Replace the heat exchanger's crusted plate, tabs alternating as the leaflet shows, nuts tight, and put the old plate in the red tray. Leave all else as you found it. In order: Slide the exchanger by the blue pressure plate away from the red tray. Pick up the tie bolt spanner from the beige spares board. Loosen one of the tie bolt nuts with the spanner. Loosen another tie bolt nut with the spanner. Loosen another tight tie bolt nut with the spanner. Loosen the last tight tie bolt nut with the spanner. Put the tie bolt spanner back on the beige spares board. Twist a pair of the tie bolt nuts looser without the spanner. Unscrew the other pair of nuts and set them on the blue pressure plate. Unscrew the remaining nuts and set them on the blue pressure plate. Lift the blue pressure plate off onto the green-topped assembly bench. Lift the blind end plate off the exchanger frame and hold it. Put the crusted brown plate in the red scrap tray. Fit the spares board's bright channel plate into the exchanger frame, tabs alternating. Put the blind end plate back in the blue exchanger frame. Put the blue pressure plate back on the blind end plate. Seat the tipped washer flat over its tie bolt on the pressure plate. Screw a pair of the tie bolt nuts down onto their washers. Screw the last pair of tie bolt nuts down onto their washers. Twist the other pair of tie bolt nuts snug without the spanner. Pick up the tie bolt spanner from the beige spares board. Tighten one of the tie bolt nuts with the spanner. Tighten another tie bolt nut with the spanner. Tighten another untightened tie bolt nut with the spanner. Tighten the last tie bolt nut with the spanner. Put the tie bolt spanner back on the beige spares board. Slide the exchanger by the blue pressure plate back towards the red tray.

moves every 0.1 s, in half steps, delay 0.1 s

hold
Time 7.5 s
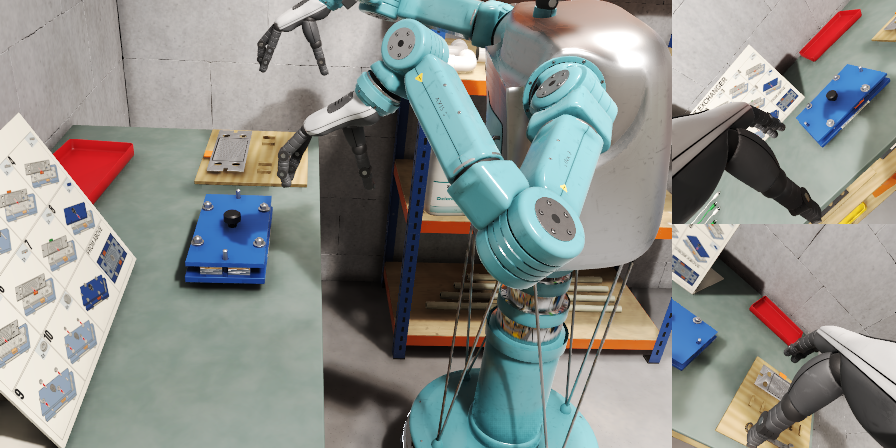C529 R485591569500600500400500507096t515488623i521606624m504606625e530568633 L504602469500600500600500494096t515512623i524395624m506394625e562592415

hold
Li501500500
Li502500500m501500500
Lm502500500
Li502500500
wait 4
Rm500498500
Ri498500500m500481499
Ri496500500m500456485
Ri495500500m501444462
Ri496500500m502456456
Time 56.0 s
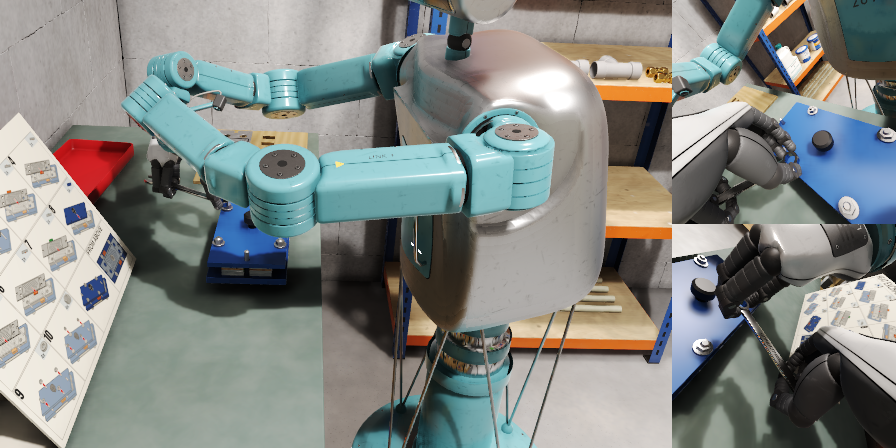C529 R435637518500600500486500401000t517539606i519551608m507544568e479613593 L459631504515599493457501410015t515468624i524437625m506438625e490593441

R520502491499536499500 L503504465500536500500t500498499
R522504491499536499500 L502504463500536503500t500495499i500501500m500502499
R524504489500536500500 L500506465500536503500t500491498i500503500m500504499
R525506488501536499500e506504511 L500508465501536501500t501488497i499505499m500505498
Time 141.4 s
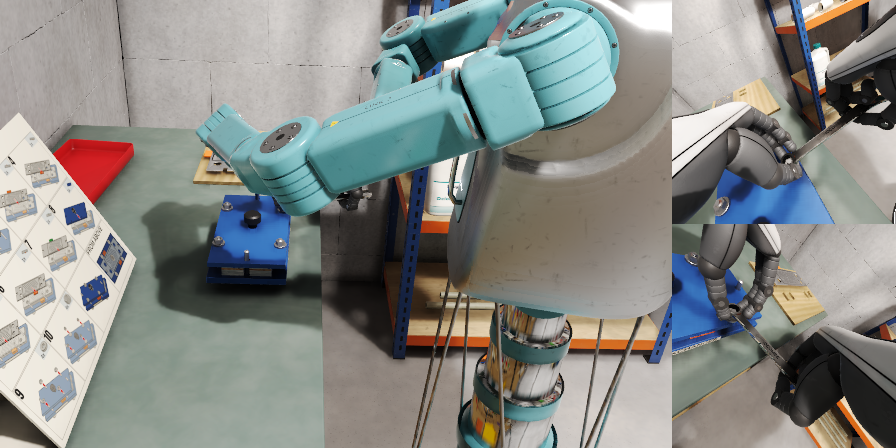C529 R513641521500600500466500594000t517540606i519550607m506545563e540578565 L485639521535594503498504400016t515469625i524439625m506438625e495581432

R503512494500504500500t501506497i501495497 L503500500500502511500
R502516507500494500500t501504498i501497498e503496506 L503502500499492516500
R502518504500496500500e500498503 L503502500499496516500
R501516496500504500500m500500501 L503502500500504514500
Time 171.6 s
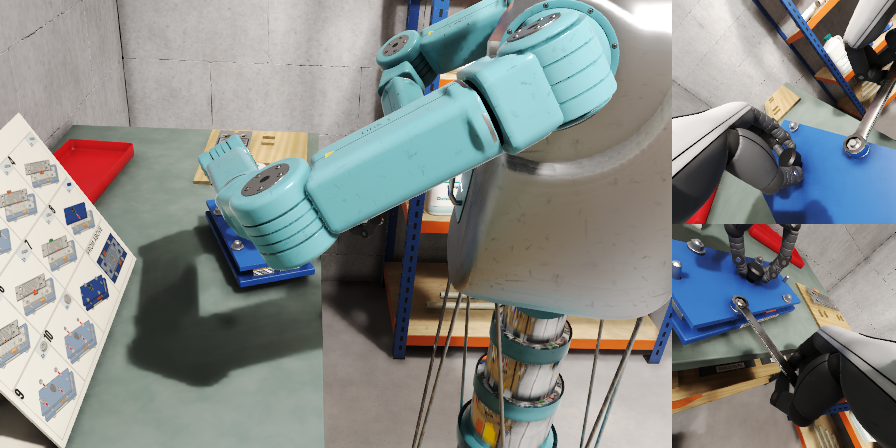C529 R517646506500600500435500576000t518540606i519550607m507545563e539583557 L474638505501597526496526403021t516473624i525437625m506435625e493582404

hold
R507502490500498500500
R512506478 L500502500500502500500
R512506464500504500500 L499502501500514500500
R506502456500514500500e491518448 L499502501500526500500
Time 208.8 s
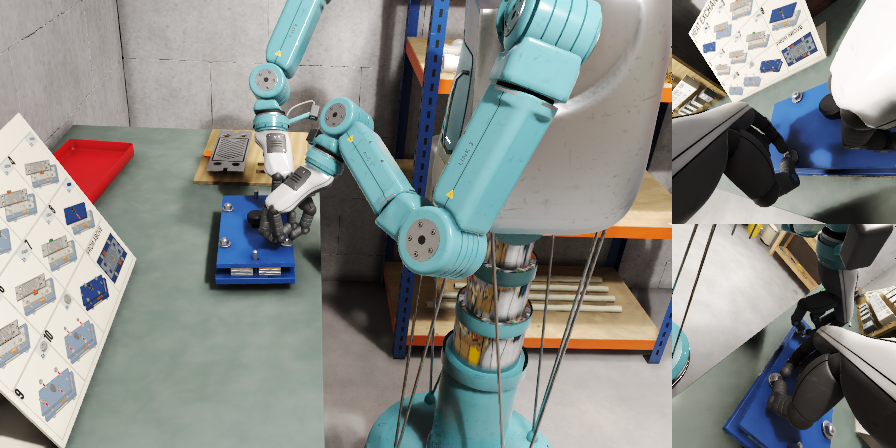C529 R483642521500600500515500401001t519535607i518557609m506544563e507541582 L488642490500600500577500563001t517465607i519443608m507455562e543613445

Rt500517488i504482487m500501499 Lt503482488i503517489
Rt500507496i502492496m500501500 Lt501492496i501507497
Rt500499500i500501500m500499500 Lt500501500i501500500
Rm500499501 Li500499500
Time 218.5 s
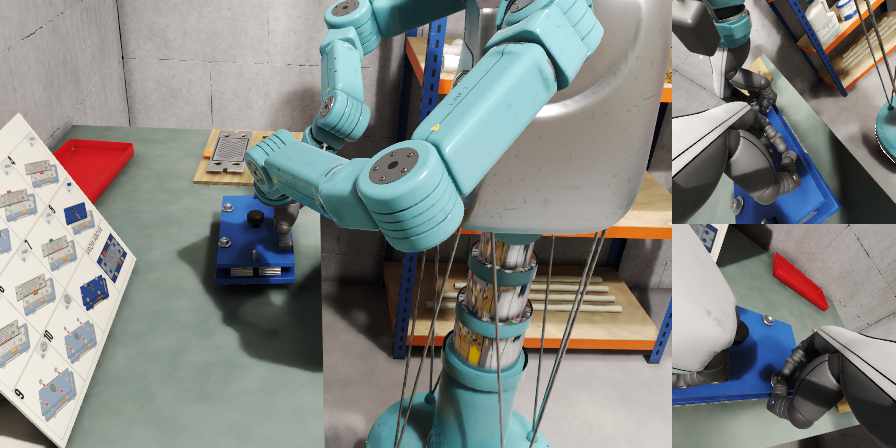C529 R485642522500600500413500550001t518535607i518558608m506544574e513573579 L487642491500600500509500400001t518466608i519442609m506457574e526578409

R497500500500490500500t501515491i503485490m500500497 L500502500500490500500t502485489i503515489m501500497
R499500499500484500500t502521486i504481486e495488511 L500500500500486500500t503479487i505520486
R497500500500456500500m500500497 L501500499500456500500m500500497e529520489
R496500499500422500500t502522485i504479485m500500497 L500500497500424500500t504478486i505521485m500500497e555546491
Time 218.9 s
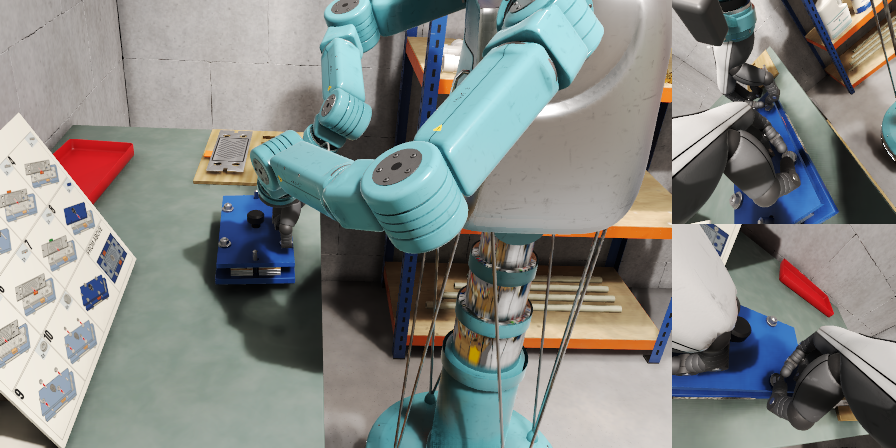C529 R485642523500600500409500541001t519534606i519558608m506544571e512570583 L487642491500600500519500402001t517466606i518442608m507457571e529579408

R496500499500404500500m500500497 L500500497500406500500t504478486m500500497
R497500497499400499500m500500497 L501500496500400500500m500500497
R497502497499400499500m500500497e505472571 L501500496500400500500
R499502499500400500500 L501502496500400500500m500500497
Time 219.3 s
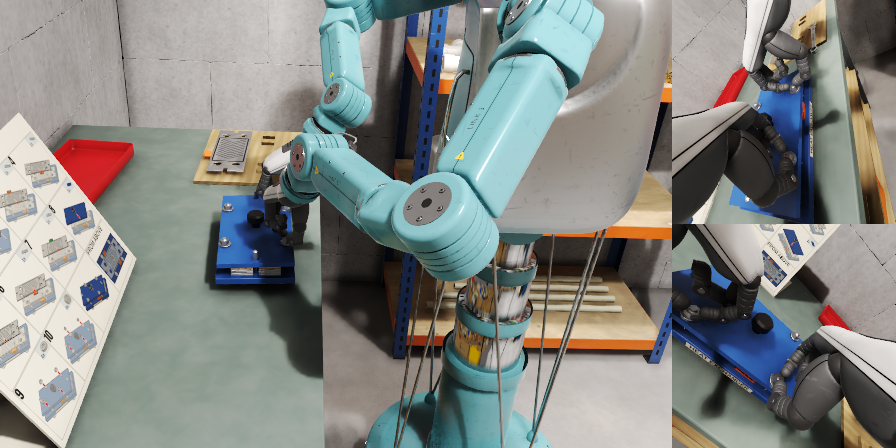C529 R484642523500600500403500476001t519534607i518557608m506544568e511562597 L487642491500600500575500434001t516465607i518442608m506457568e539591410

R500502497500400500500m500500497 L501502496500400500500
R501502496500400500500e486420492 L501500496500400500500
R503504494500400500500 L503500494499400501500m500499497
R501502496500406500500m500501498 L504500496499406501500
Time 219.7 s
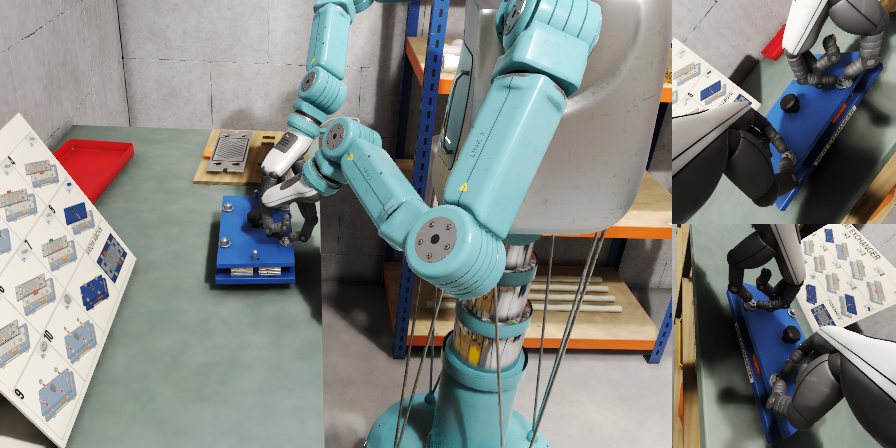C529 R484642522500600500442500419001t519535607i518558608m506544565e509547596 L487642491500600500600500498001t516465607i518442609m507457565e544605426

R500500497499432501500e486430410 L504500496500430500500
R501500499500458500500e496474452 L503500497500456500500
R503500500503472500500 L503500497499472499500
R503500500503474500500e500502489 L503502497499476499500
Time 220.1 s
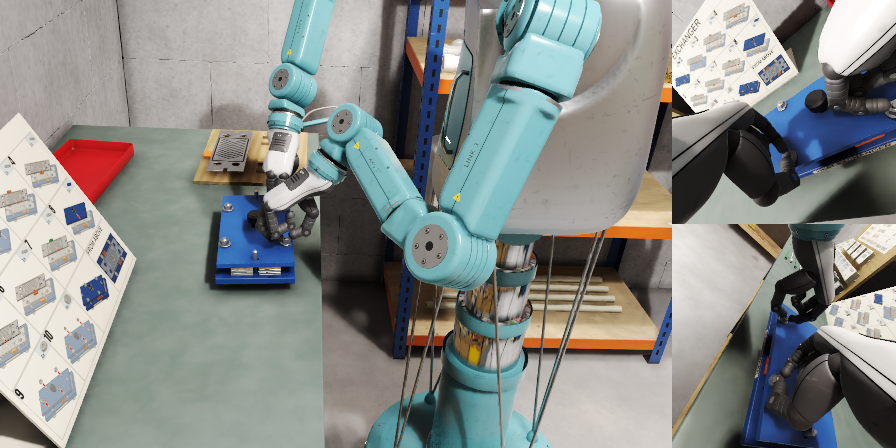C529 R484642522500600499482499402001t519535607i518558609m506545563e507538584 L488642490500600500591500542001t517465607i518442609m507456563e544611438

R503502500500474500500 L503502497500476500500
R503502500500476500500 L504502498500476500500
R503502500500476500500 L504502498499476499500
R501500501500476500500e500508497 L504502498499478499500
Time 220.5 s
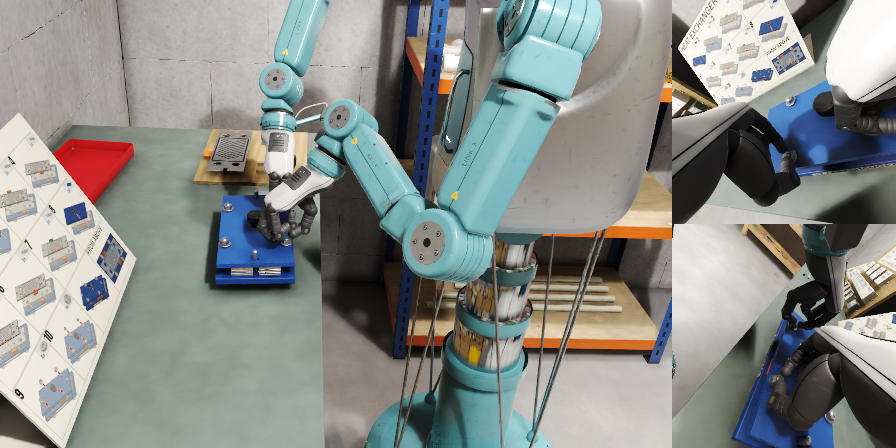C529 R484642521500600500499500400001t519535607i518558609m506545563e507539582 L488642490499600500582500557001t518465607i518442609m507456563e545613444

R501502501500484500500 L504502498499486499500
hold
hold
Rt501517489i504483489 Lt502483489i503517489
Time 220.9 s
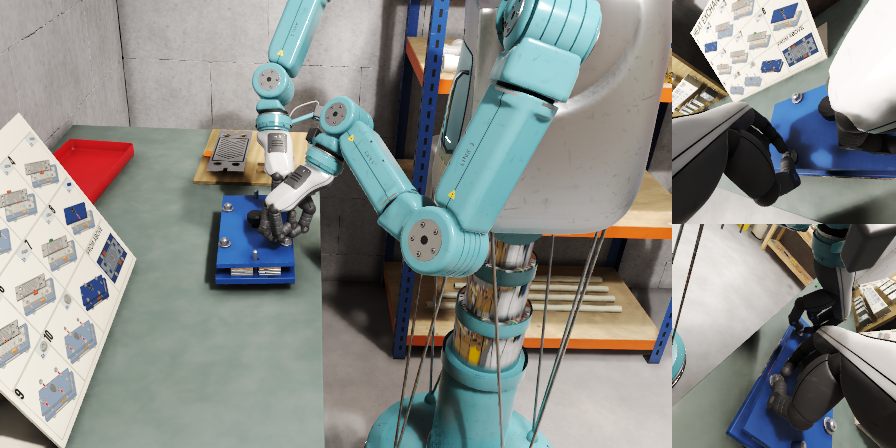C529 R484642521500600500509500400001t519535607i518558609m506545563e507540582 L488642490500600500576500564001t518465607i518442609m507456563e544613446

Rt500506497i501494497 Lt501494497i501506497
Rt500499500i500501500 Lt500501500i500499500
Rt500498500 L503502500t499502500i499498500
Rt500497500i500502500 Lt499503500i499497500
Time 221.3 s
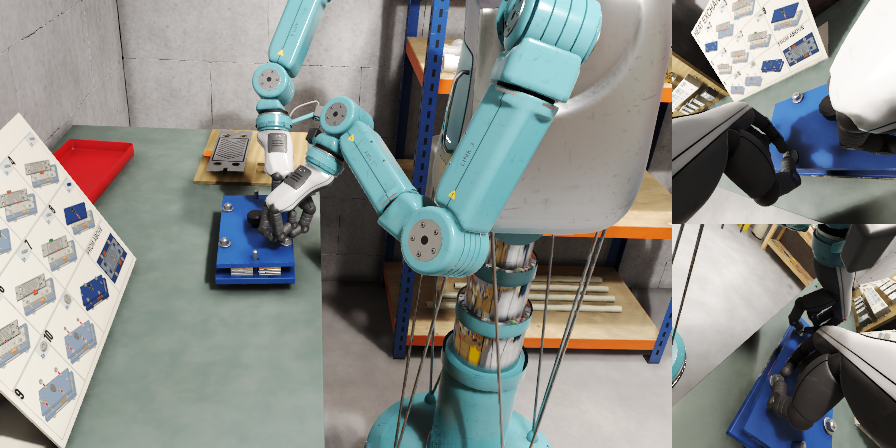C529 R484642521500600500509500400002t519535607i518558608m506545563e507540582 L488642490500600500576500565002t518466607i519442609m507456563e545613446

R501500501t500496500i500503500 Li499497500
Rt500494500i499507500m500500502 Lt500506500i499493499m500501502
Ri499508499m500499506 Lt500504500m500501506
Rt499497500i499505500
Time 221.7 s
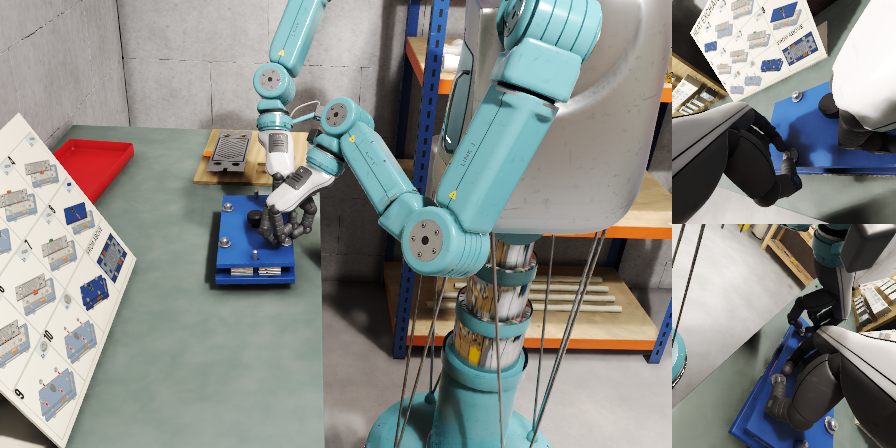C529 R484642522500600500509500400009t519530607i518563608m506545564e507540582 L488642490500600500577500564009t518470607i518437608m507456564e545613446

Ri500501500m500500506 Li500499500m500500506
R500500500500504500500i500499500m500500506 L499498499500506500500m500500506
R500498500500518500500e502496518 L497496500500542500500
R500494500500536500500 L497494500500580500500
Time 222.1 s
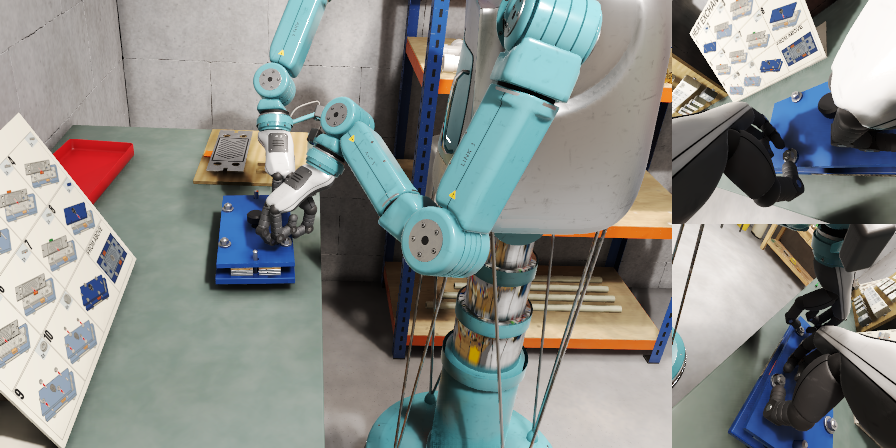C529 R484642522500600500506500400012t518528607i517566608m506544572e507540583 L488642490500600500580500561011t518472607i517434608m507457572e544612443

R500492500500546500500m500500502 L499494499500600500500e495458388
R500492500500548500500m500500501 L499494499501604499500m500500501
R500496500500546500500 L499496501501606499500
R499500501500544500500 L497496503503598500500
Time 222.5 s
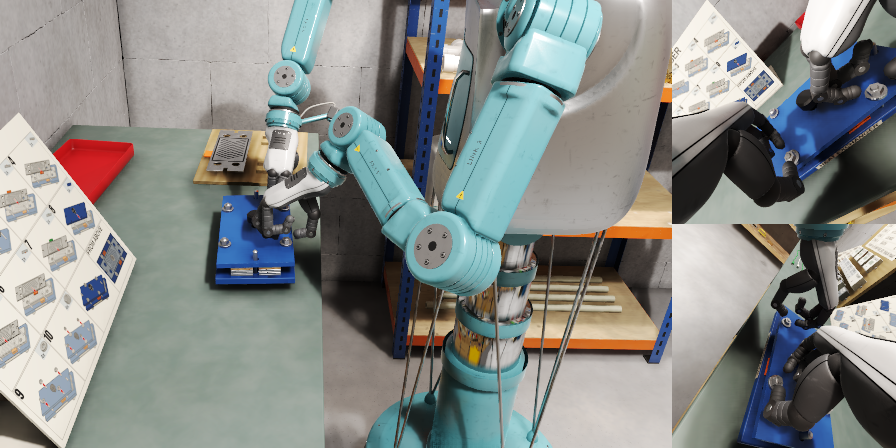C529 R484641522500600500475500403012t518528607i517566608m506544574e507537587 L488641490500600499600500495011t518472607i518434608m507457574e543602421

R500500503500528500500 L499498501503562500500
L499498499503526500500
R500500500
hold
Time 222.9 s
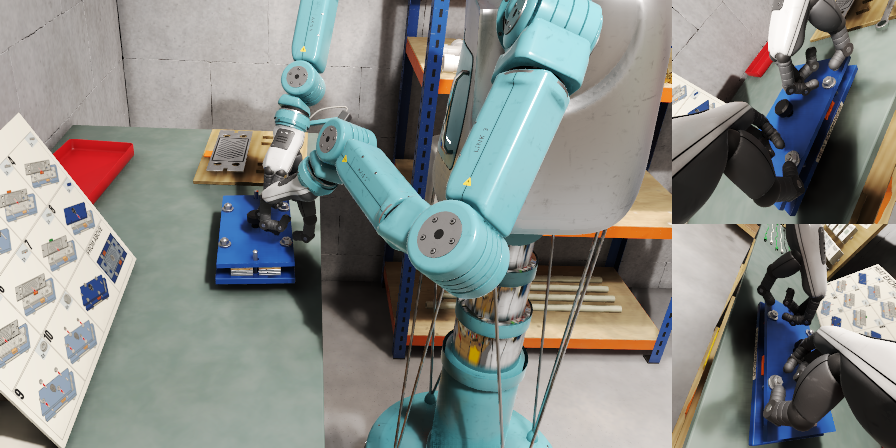C529 R484641522500600500459500409012t518528607i517566608m506544574e508537588 L488641490500600500591500459011t518472607i518434608m507457574e542596414

hold
hold
R500486500 L500488500t500499499
R497474500500506500500t500503499i501497499m500500499 L497474500500502500500i500501500
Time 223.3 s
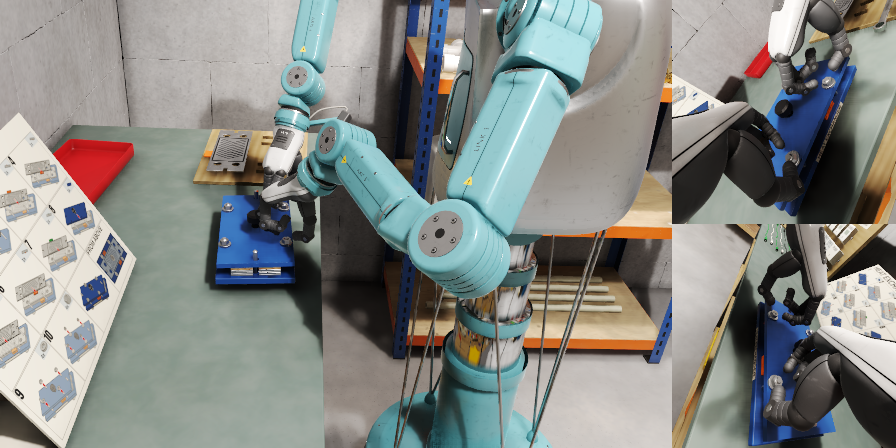C529 R484640522500600500459500409012t518528607i517566608m506544574e508537588 L487640490500600500591500459011t518472607i518434608m507457574e542596414

R484472499500530500500t500502500i500499500m500500501 L484472499500520500500e474472487
R470478497500558500500t500502499i500498499m500500499e502498510 L469478498500542500500t500499500
R457484493500580500500i499500500m500500501e499532518 L455486496500556500500
R452492496500592500500e498566520 L448490497500562500500
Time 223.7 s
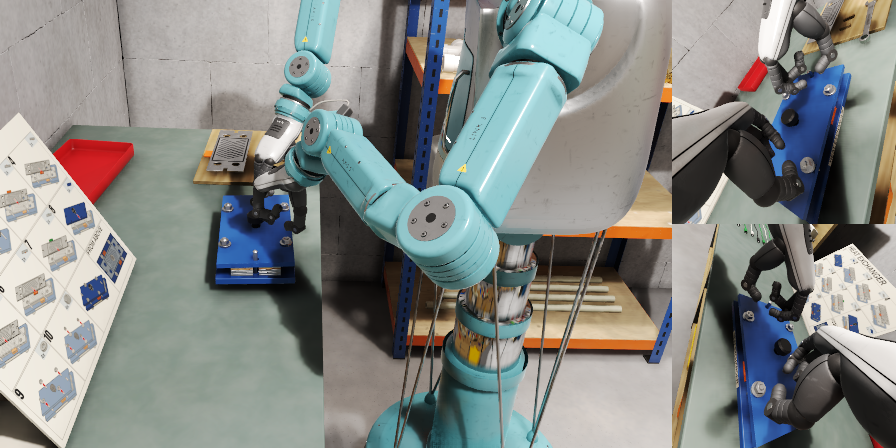C529 R478635521500600500430500429009t518530606i518564607m506544574e508536589 L482635490500600500578500438010t518471606i518435608m507457574e536589410

R448498497500596500500t500499500e499594510 L443494496500566500500
R442500498501600501500e504608493 L440498496500568500500
R443504499501600501500e504592460 L442502495500568500500
R448508497500596500500e503560429 L446506496501566499500
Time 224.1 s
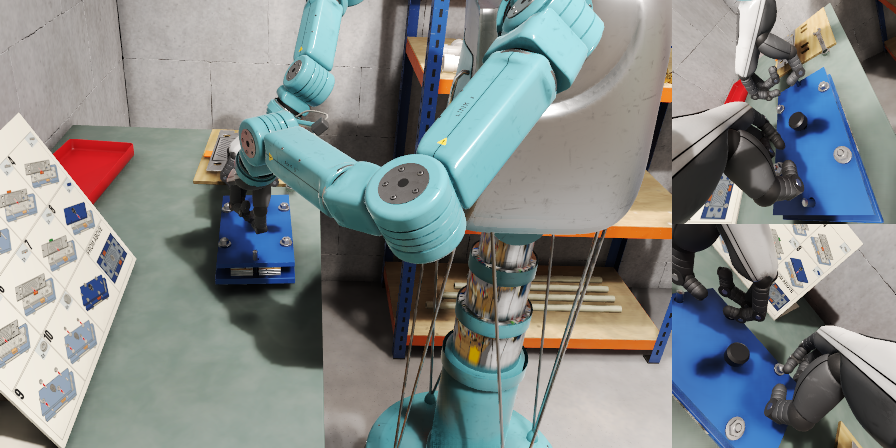C529 R467635521501600500400501491009t518529606i518564608m506543574e508555587 L470635489500600499541499409010t518471606i518435608m507457574e525582413

R453514494500588503500e507550419 L453512497501560499500
R460518493500576503500e516562422 L462520500501552501500
R479526496500548503500e518560448 L477524501501532501500
R492526500e513540477 L493524499500514500500
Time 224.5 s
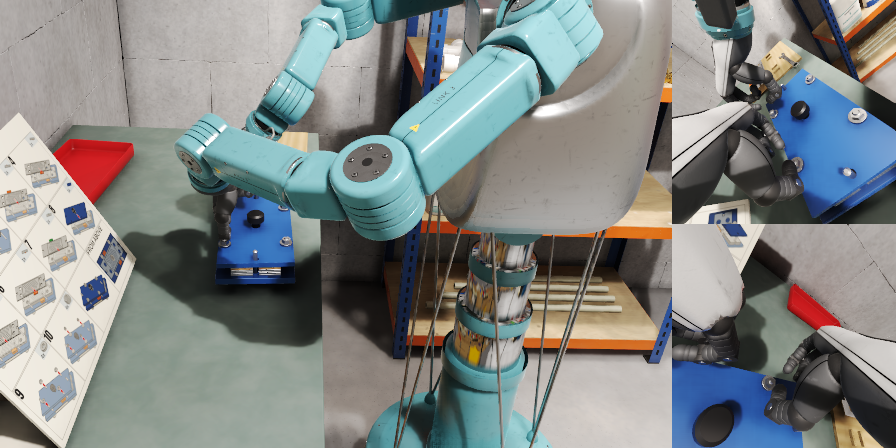C529 R460638520501600500409501542010t518529606i518564608m506543574e511566573 L462638488500600500507500400010t518471606i518435608m507457574e517582422

R499518501 L501516499
L501508499499500501500
hold
hold
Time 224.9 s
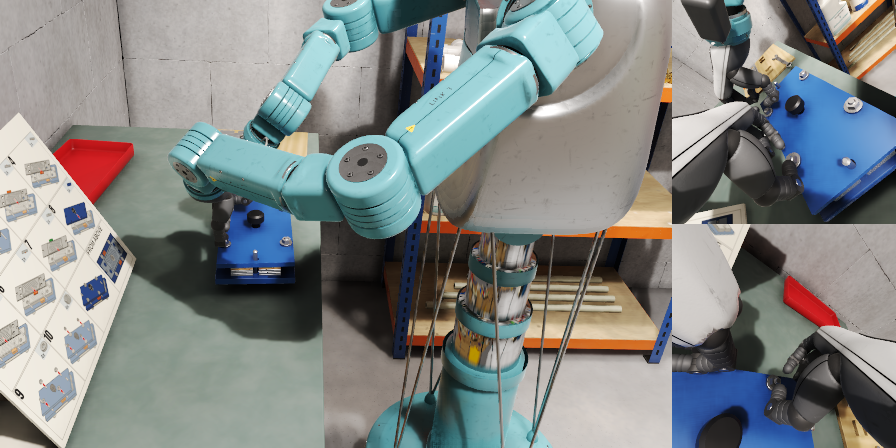C529 R460641520500600500409500542010t518529606i518564608m506543574e511569573 L462641488500600500506500400010t518471606i518435608m507457574e517582423

hold
R500506497500510500500t500505500i501495500e507516487 L500508500500508500500t500496500i501505500
R500514497500518500500e514528480 L500514500500516500500
R501514499500510500500i501495500e512526487 L499512501500510500500t500496500i501505500
R499506501500498500500i500495500e506516503 L499504501500498500500i500505500
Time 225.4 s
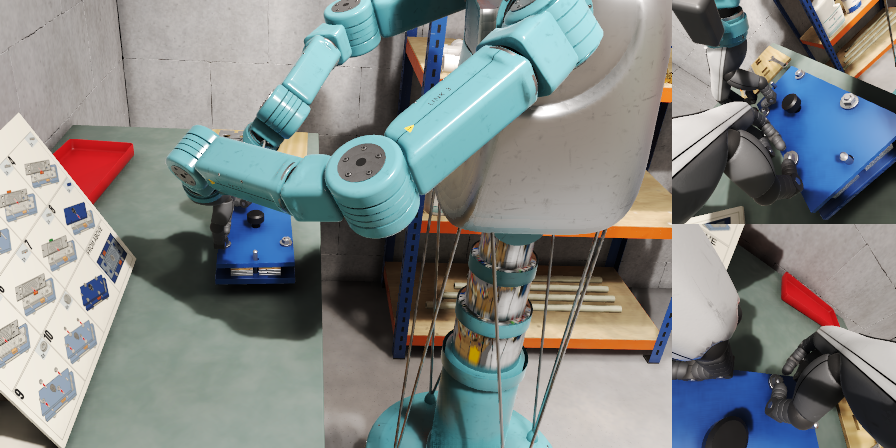C529 R460642520500600500413500549004t518533606i518560608m506543574e513573570 L462642488500600500499500400005t518468606i518439608m507457574e516583425

R499500501500492500500t500501500i500495500e503510511 L500500500500492500500t500498500i500505500
R500500500500490500500t500501500i500495500e503510511 L501500499500490500500t500498500i500505500
R500500500500490500500t500501499i501496498m500500499e503510511 L499500499500490500500t500502499i500501499
R501500499500490500500t501510494i502489492m500500497e503510511 L500500497500490500500t501493496i502508495m500500498
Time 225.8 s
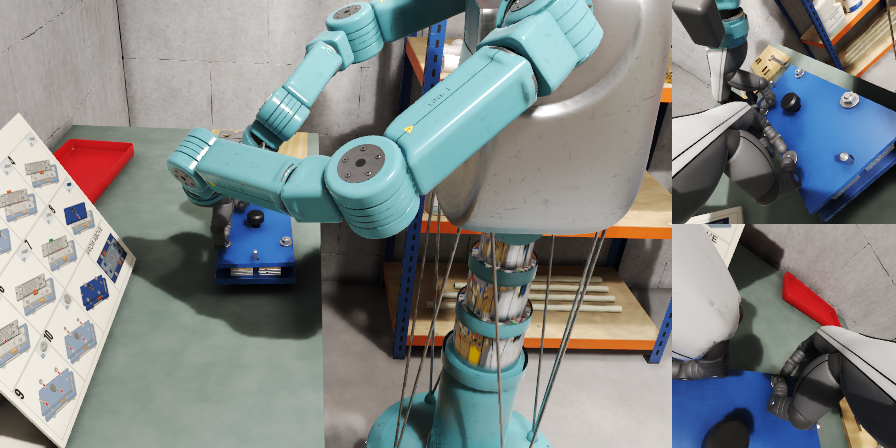C529 R459643520500600500410500544002t518534607i518557609m506543574e514574572 L462642489500600500505500400001t518466607i518442609m507457574e517583424

R501500499500490500500t502518489i504483487e503510511 L500502497500490500500t502485491i504515489m500500497
R501500499500490500500t503520487i505481485m500500497e503510511 L501500499500490500500t503480488i505520485
R501500499500490500500t502522487i505479485m500500497e505510510 L501500499500490500500m500500497
R501500499500484500500m500500497e505512515 L499500499500484500500t503479487i505522485m500500497
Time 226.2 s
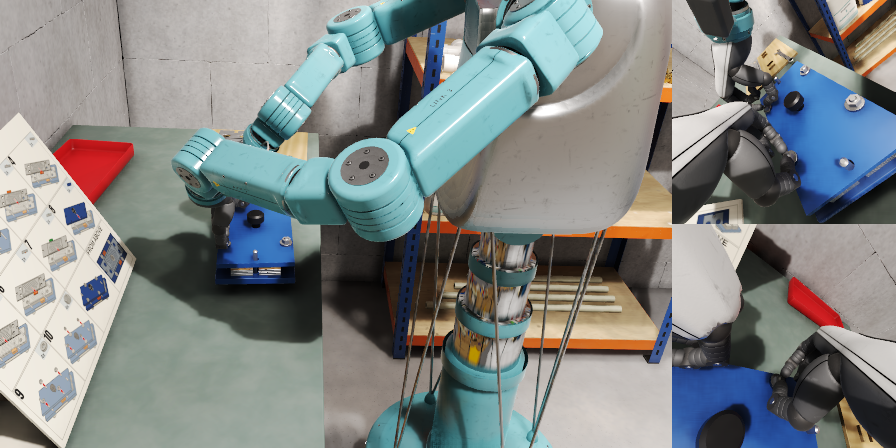C529 R459643520500600500407500538001t518534606i518558608m506544571e515577575 L462643488500600500512500401001t518466606i518442608m507457571e518583422

R500500497500456500500m500500497 L500502497500456500500i505522484m500500497
R499500499500424500500t502522486i505478484m500500497 L501502496500424500500m500500497
R499502499500408500500 L501502496500408500500e539518470
R499502499500406500500m500500497 L501502496500406500500m500500497
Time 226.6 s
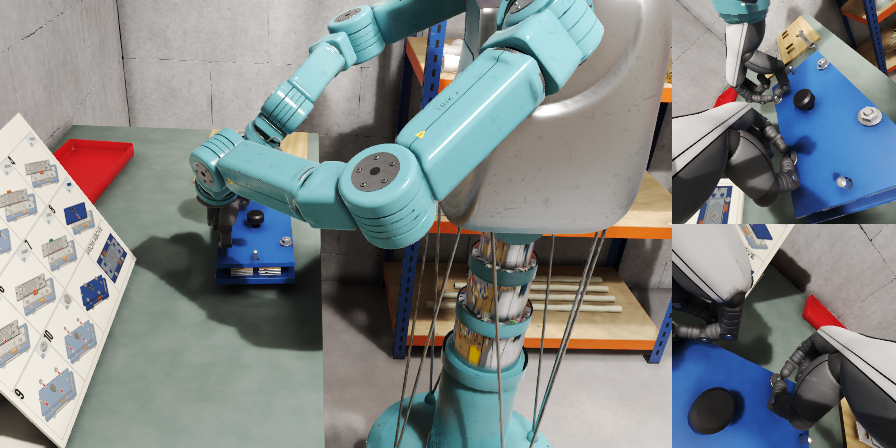C529 R459642520500600500400500501001t518535607i518558609m507544567e514576586 L462642488500600499547499412001t517465607i519442609m507457568e524585417

R500502497500406500500 L503502497500406500500
R500502497501406499500m500500497 L503502497501404501500m500500497
R500502497500416500500 L503502497501414501500
R501502499500430500500 L503502497501428501500
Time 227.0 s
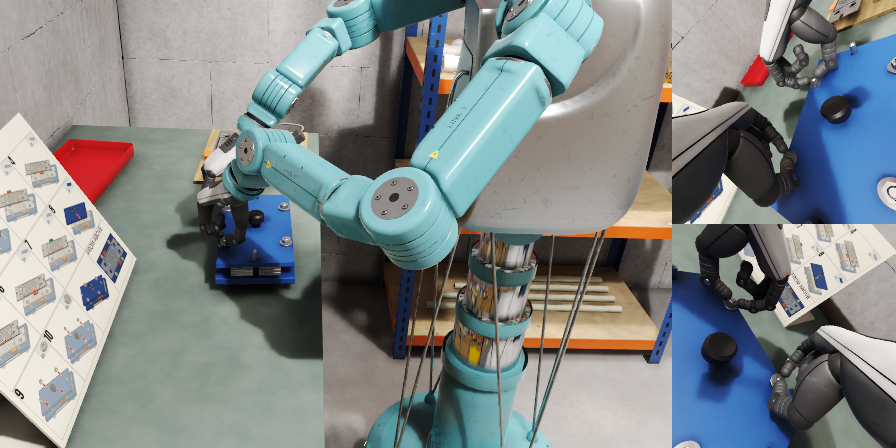C529 R459642520501600500421501439001t518535607i518558609m507544564e513570594 L462642488500600499591500459001t517465607i519442609m507457565e529593421

R501502499500438500500i505478483m500501499 L503502497500436500500m500499499
R501502499501438501500 L503502497500438500500
R501502499501438501500 L503502497500436500500
R501502499500436500500 L503502497500436500500
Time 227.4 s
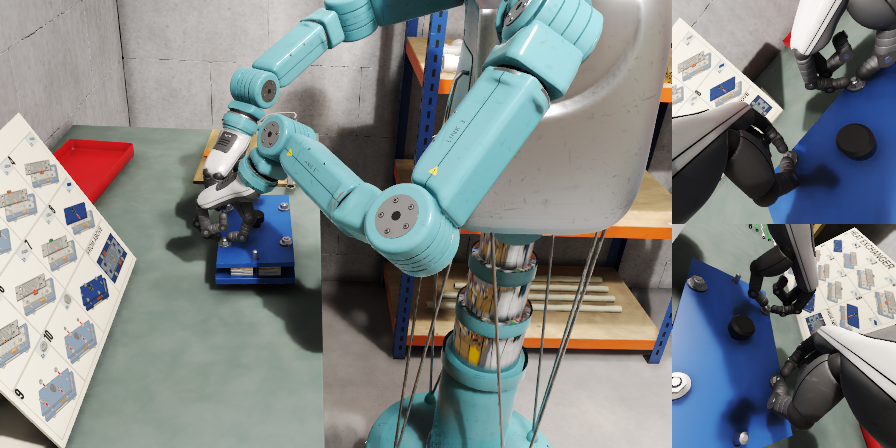C529 R458642519500600500455500411001t518535607i518558609m507545563e513570591 L462642488500600500600500504001t517465607i519442609m507456563e530600430

R501502499500442500500 L504502498500442500500
R501502499500450500500 L504502498500452500500
R501502499501456501500 L503502500500458500500
R501502499501458501500 L503502500500460500500e491506538
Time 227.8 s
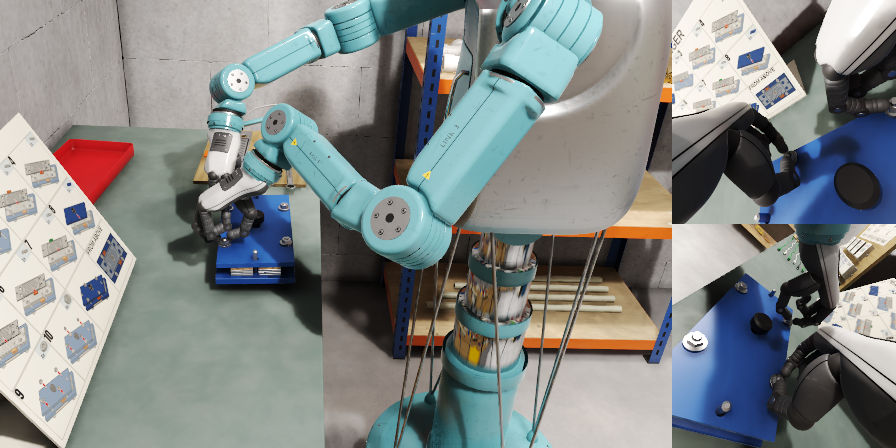C529 R458642519501600500492500400001t518535607i518558609m507545563e513573580 L462642488499600500591501542001t517465607i519442609m507456563e529604441

R501502499501460501500 L503502500500462500500
R503502500500472500500 L503502500500474500500
hold
R503502500
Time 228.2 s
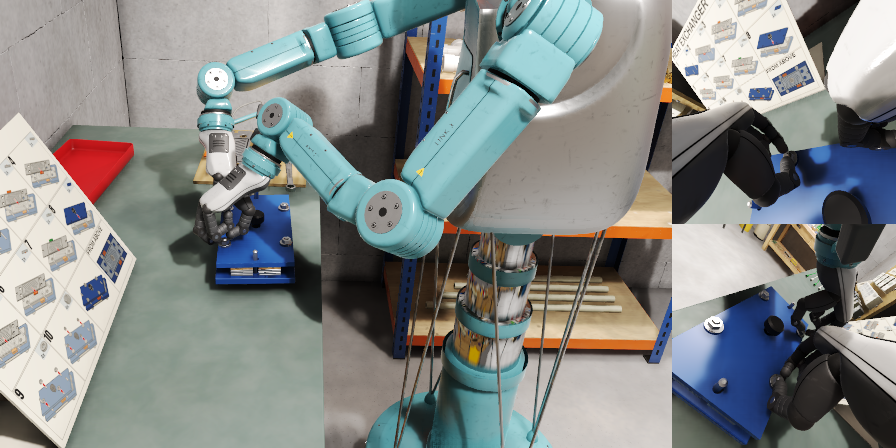C529 R458642519500600499515499401001t518535607i518558609m507545563e513571567 L462642488499600500579501561001t517465607i519442609m507456563e528605446

hold
hold
Rt501514492i503485491 Lt502486492i502514491
Rt500502499i500497499 Lt500498499i500503499
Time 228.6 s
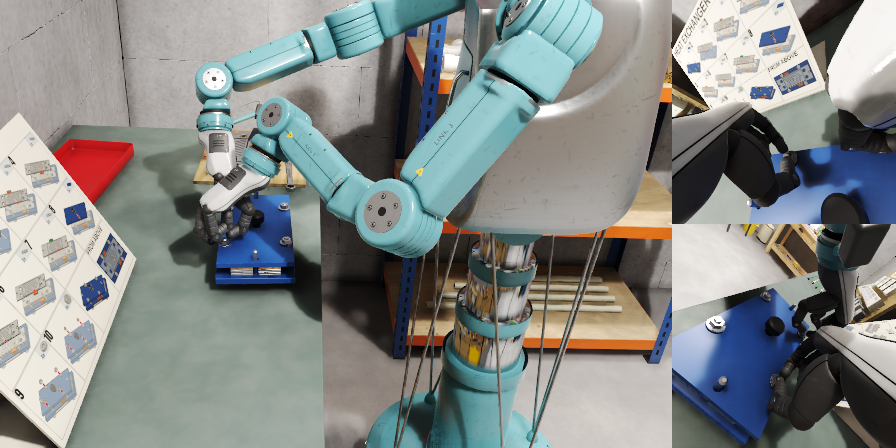C529 R459642519500600499515499401001t518535607i518558609m507545563e513571567 L462642488499600500579501562001t517465607i519442609m507456563e528605446

Rt500499500i500501500 Lt500501500i500499500
Rt500498500i500502500 Lt499502500i498498500
Rt501498500i500503500 Lt499503501i499497500
Rt501497500i500503500 Lt499503500i499497500
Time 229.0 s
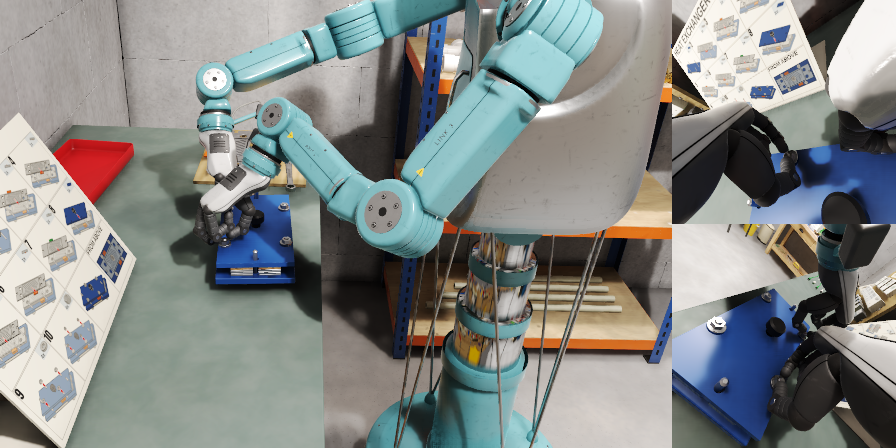C529 R459643519500600500515499401003t518533607i518559609m507545563e513571567 L463643487499600500579501561003t518466607i519441609m507456563e528605446

Rt500499500i500503500m500499504 Lt500501500
Ri500502499m500500506 Li499498500m500501503
R497498500501504501500i500501499m500500506 L500498500500506500500i500499499m500500506
R497498500501518501500m500500506e495502558 L499498499500518500500m500500506
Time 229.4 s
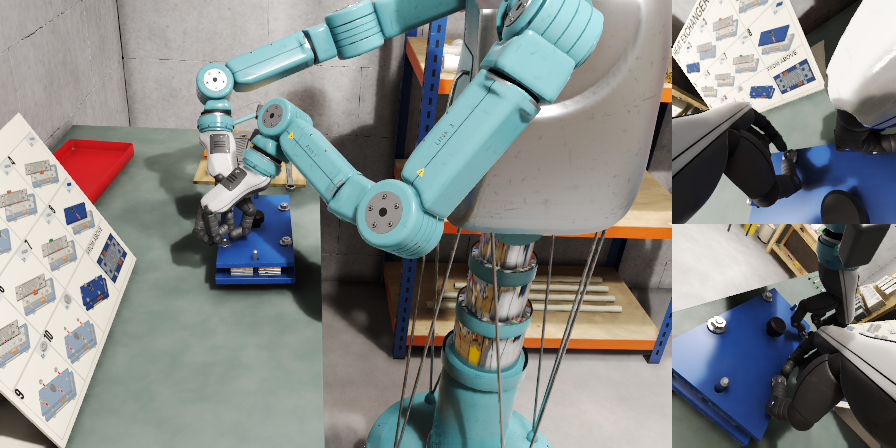C529 R459643519500600500515500401006t518532607i518562608m507544567e513571568 L463643488499600500579501561006t517468607i518438609m507456565e528605446

R499498501500532500500m500500505 L499498499500532500500i500500499m500500506
R503498503499538499500m500499504 L500498500499538499500m500500505
R501498501499538499500i500499500m500500503 L500498500500538500500
R500498500500538500500 L499498501501538499500
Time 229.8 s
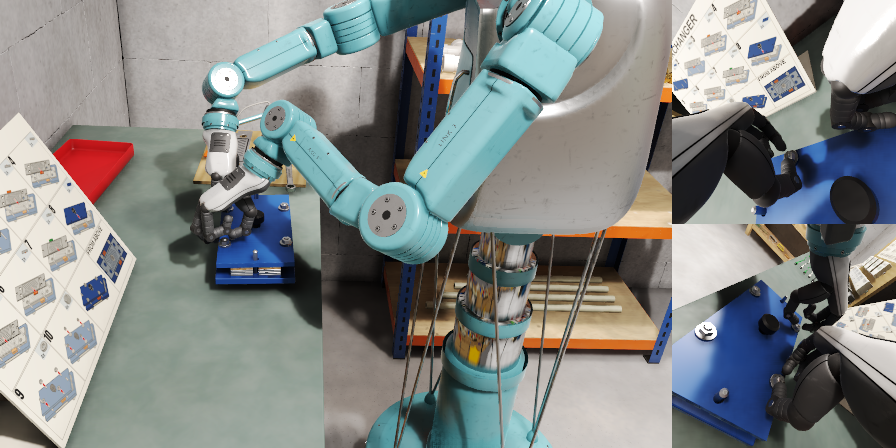C529 R459642519500600500493500400006t518532607i518562608m507544573e512572583 L463642488500600499591501542006t517468607i518438608m507456572e529604439

R500498500500538500500 L499498499501538499500m499500502
R500496500499544501500 L499496499500544500500
R500496503500552500500e493462534 L499496499500552500500
R501498501500558500500e491460524 L499496501500556500500
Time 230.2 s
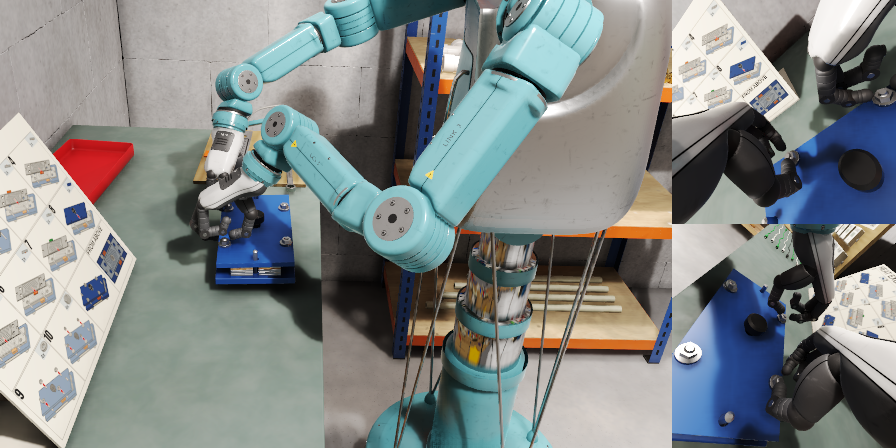C529 R459642519500600501464500407005t518532607i518561608m507544574e512568591 L462642487500600499599500513006t517468607i518438608m506457574e530600430

R501498501499558499500e498482520 L497498500500556500500
R504498498499562499500e509520517 L499498501501562499500
R501498501499570499500e520554511 L500498500501570499500
R499498501499576501500e524564498 L500498500503574500500
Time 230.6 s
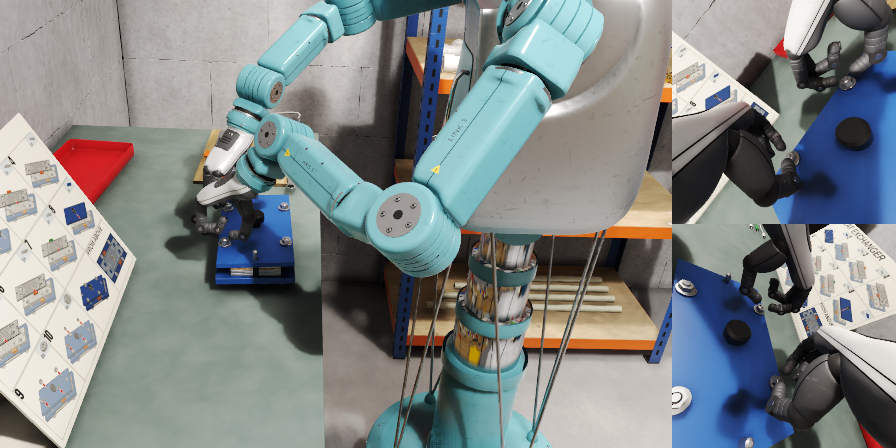C529 R459641519501600501429501430005t518532607i518561608m507544574e513570594 L462641488500600499595500470006t517468607i518438608m506457574e529594421

R497498503500582503500 L499500501500578500500e476446464
R497500500501588501500 L497500500500586500500
R499502501501592501500 L497502500500592500500
R500504500501594501500 L497502500501592499500
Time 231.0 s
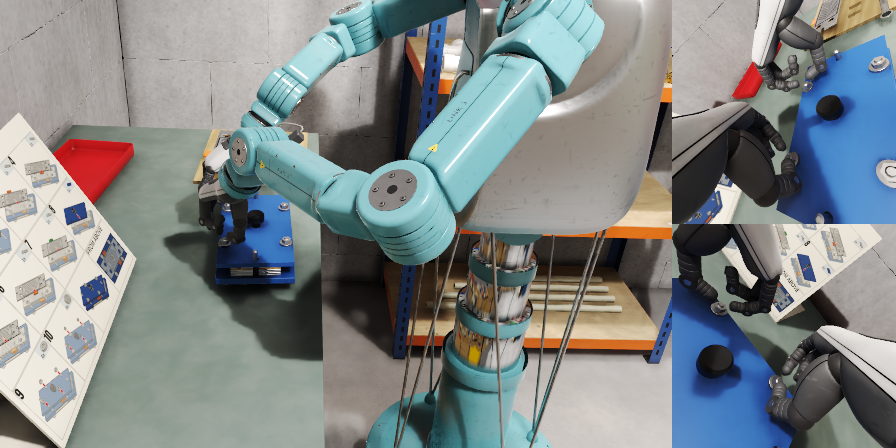C529 R459641520501600500402501481005t518532607i518561608m507544574e516579587 L462641488500600499563500422006t517468607i518438608m506457574e523584416

R503502500501594501500e504512416 L499502501501594499500
R503502500500580500500 L500502503501580499500
R501502501501546501500 L502500504503548500500
hold
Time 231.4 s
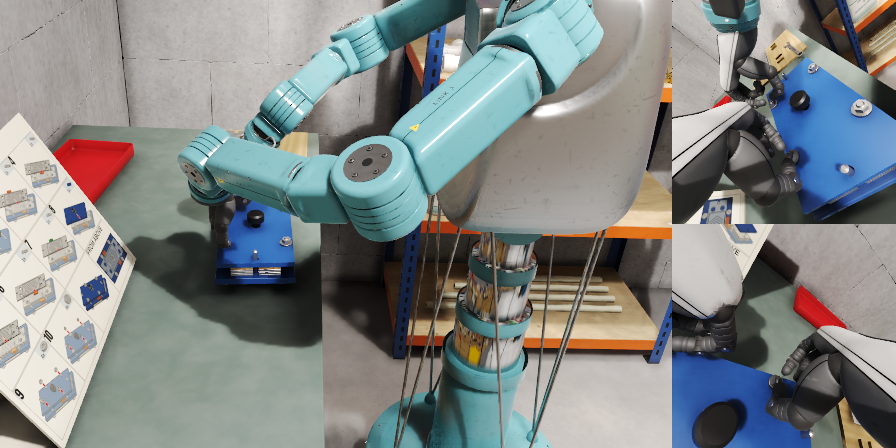C529 R459641520500600499408500540005t518532607i518561608m507544574e517581574 L462642488500600500510500400006t517468607i518438608m506457574e517582423

R500500500
hold
R499500499500500500500
R500500500
